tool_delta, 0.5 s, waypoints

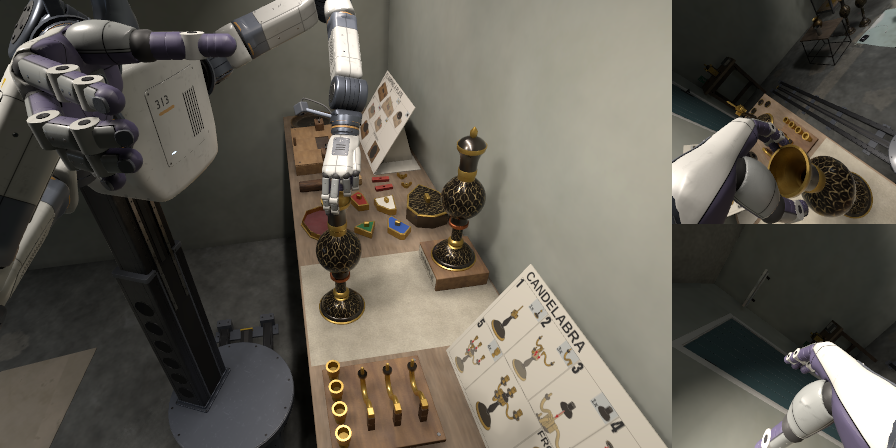R -105 82 261, 96 -2 -29, -29 0 -96, 96, tips 15 -12 123, 21 106 124, 4 106 125, -13 107 122, -28 104 102. L -24 528 766, 0 100 0, 19 0 98, 71, tips 15 -4 124, 24 -90 126, 6 -90 125, -10 -41 66, -21 -39 60. Base. Camera 884, -3 62 79, 100 5 0

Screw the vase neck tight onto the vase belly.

R500501500500500500500 L502499500499501438501t500500500i500500500m500500500r500500500l500500500 B500500500
